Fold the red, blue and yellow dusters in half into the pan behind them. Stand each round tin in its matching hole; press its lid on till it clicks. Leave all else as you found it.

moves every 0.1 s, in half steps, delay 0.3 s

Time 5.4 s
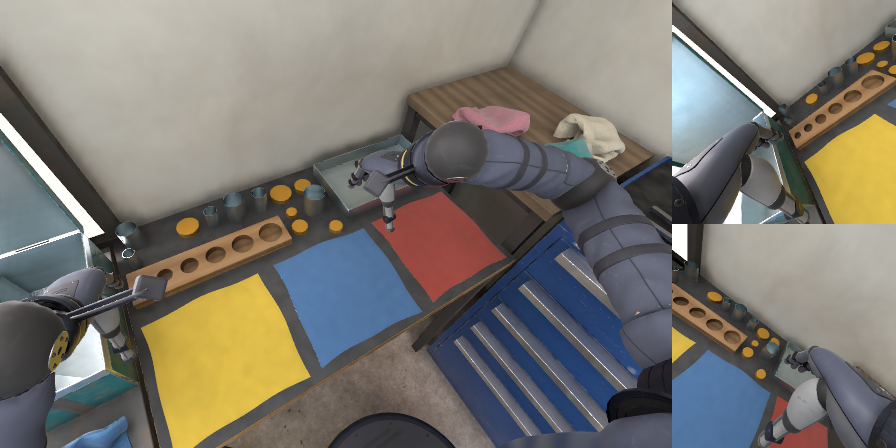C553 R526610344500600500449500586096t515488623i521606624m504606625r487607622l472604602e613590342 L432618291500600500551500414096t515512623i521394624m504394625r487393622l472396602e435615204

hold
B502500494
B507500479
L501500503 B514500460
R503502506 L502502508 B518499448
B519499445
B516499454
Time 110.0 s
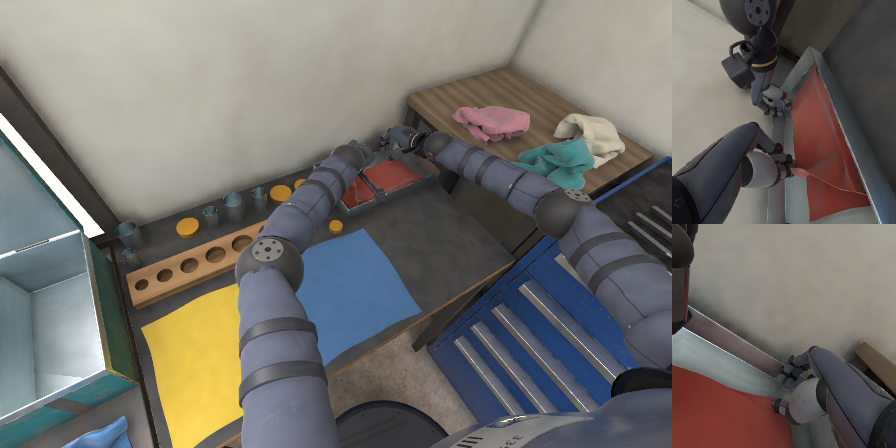C553 R554660440485594531461466586018t515531624i524564625m506564625r490540566l478539560e616607340 L524654409477589538435515426000t515459626i525454624m508452626r490457556l478459551e486601302

L490508497
Rt500495501 L490508497
Rt500494501 L490510497
L488508498
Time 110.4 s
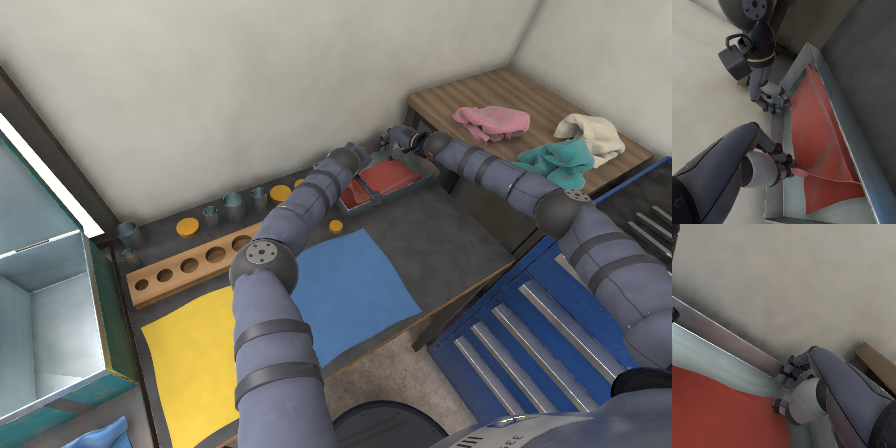C553 R554660440485594531461466586018t515531624i524564625m506564625r490540566l478539560e616607340 L522655408477589538435515426000t515459626i525454624m508452626r490457556l478459551e484601301

L489508499
L492506498
Rt500494501 L495504497
L496502500
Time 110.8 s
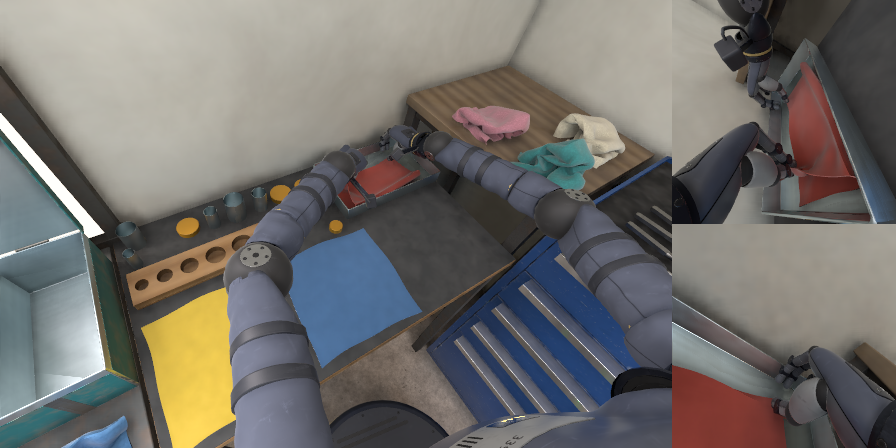C553 R554660440485594531461466586019t515530624i524564625m506564625r490540566l478539560e616607340 L519657407477589538435515426000t515459626i525454624m508452626r490457556l478459551e482602301

hold
hold
hold
Li497506498
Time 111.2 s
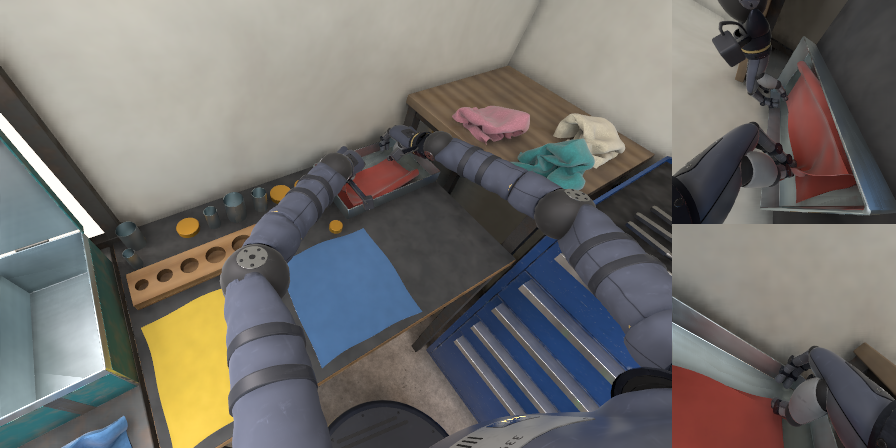C553 R554659440485594531461466586019t515530624i524564625m506564625r490540566l478539560e616607340 L519657407477589538435515426000t515459626i525454624m508452626r490457556l478459551e481603300

Lt501490496i499499500m499502497r499501502l500500501
L502500501t500506499i500488502m499489500r500501503l500501503
Lt501512499i501480501m499480499r500502508l501502507
Lt501520499i500479501m499481500r500501505l500501504
Lt500516500i499485500
Lt499509500i498494499r500500502l500500502
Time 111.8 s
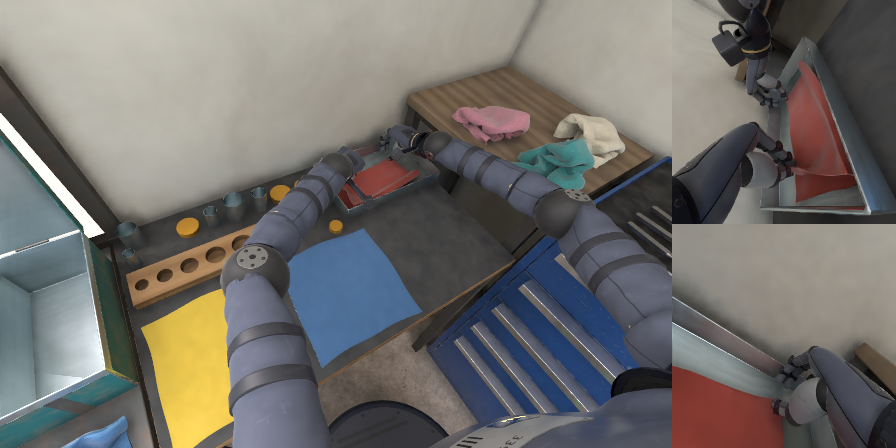C553 R554659440485594531461466586019t515529624i524564625m506564625r490540566l478539560e616607340 L519657407477589538435515426000t515459624i525447626m507446625r490458558l478459553e482603300

Li499499499
Lr500500502
Lt500499500r500500502l501500501
Lt500499500
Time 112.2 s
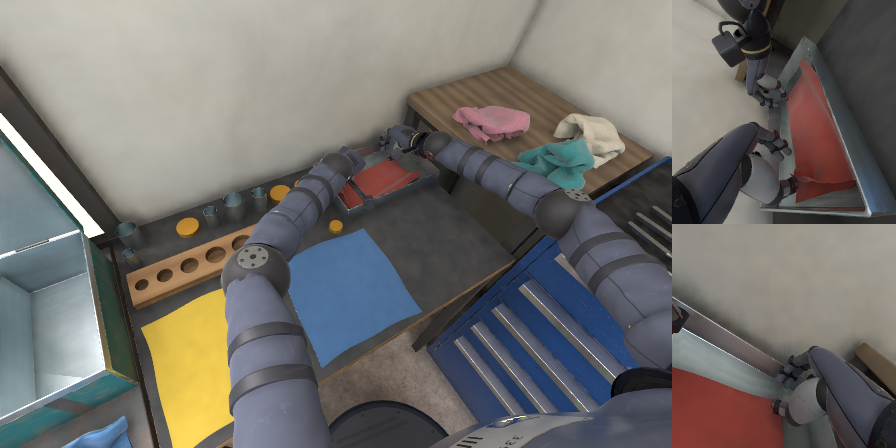C553 R554659440485594531461466586019t515529624i524564625m506564625r490540566l478539560e616607340 L519657407477589538435515426033t515477624i523430625m507430626r490459564l478460558e482603300

L499500502l500500501
L501500503
Rt500494502
L502498501
Rt500494501 L501498503
hold
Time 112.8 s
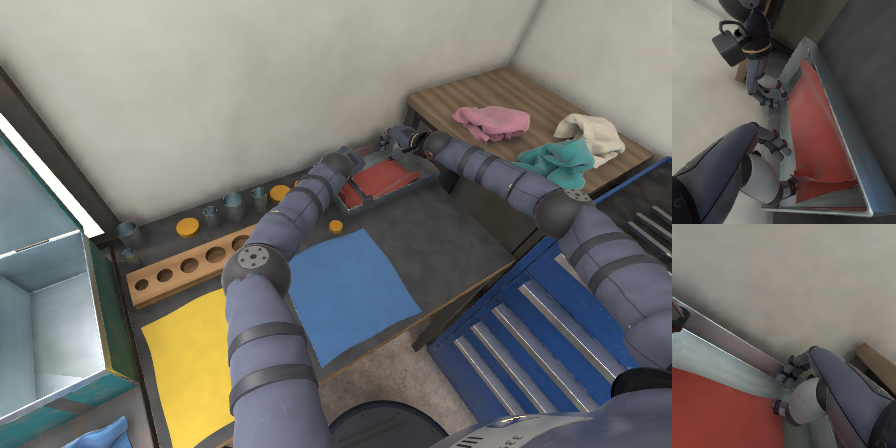C553 R554659440485594531461466586020t515529624i524564625m506564625r490540566l478539560e616607340 L519657408477589538435515426032t515476624i524430625m507430626r490460566l478461559e482603301

L503500504
hold
hold
L501500503
